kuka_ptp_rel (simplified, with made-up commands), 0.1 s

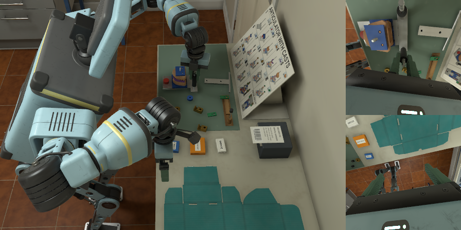R joints 25 127 28 119 131 -87 40, 375 -328 278, 0 0 -100, 0 -100 0, 110. L joints 135 42 -102 107 -82 84 -40, 498 193 92, 0 0 -100, 97 -25 0, 18. Torso joints 344. Base. Camera 397 -911 1206, 0 63 -78, 100 -2 -1

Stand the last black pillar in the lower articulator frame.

L: PTP_REL {A1 -0.74, A2 -0.06, A3 -0.29, A4 0.09, A5 -0.76, A6 -0.61, A7 0.21}
L: GRIP(8.0)
